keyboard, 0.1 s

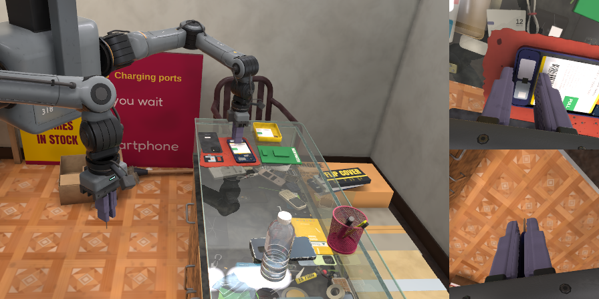R -214 614 730, 0 100 -1, -54 0 -84, 9. L 116 741 1380, 0 100 0, 23 0 -97, 27. Base. Camera 1723, 5 50 87, 100 -9 0

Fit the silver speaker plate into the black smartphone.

R> x9 L> r1 z9
